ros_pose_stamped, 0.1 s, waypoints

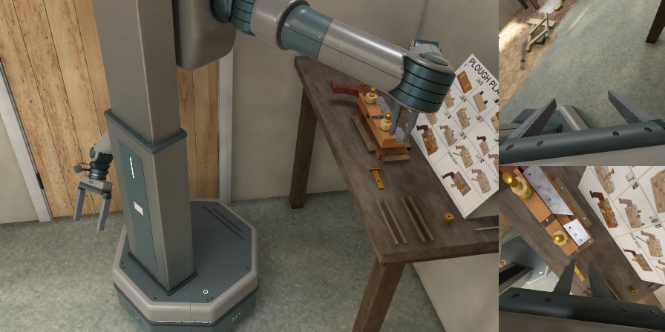R 391 -529 929, 0 0 -100, 16 -99 0, 31. L -256 251 392, -56 -31 -77, -17 95 -26, 128. Base. Camera -753 -1030 1845, 53 51 -67, 71 -70 3
right_pose: {position: {x: 0.3914, y: -0.5290, z: 0.9294}, orientation: {x: -0.997, y: -0.081, z: 0.001, w: 0.001}}
right_gripper: {position: 0.0314}
left_pose: {position: {x: -0.2561, y: 0.2512, z: 0.3917}, orientation: {x: 0.042, y: -0.940, z: 0.150, w: 0.303}}
left_gripper: {position: 0.1280}
base: {forward: 0.0000, left: 0.0000, turn_left: 0.000}

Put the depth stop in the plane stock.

right_pose: {position: {x: 0.3683, y: -0.5234, z: 0.9015}, orientation: {x: -0.976, y: -0.216, z: 0.001, w: 0.001}}
right_gripper: {position: 0.0322}
left_pose: {position: {x: -0.2559, y: 0.2513, z: 0.3916}, orientation: {x: 0.042, y: -0.940, z: 0.151, w: 0.304}}
base: {forward: 0.0005, left: 0.0002, turn_left: 0.000}
